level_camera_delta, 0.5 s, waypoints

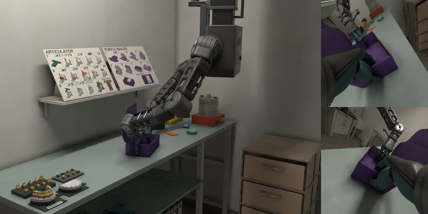R -72 625 2114, -5 98 -21, -24 -22 -95, 3, tips 18 42 121, 25 59 125, 9 60 125, -10 43 55. L -123 640 1910, 1 100 4, -23 4 -97, 28, tips 15 -27 125, 23 -70 126, 6 -70 125, -13 -70 120. Base. Camera 671, 0 20 98, 100 0 0

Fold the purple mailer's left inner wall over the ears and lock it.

R505513499501500499497t502526487i496482493m497482492r500499501 L501501499500500500476t502483499i498522494m497509501r500517499
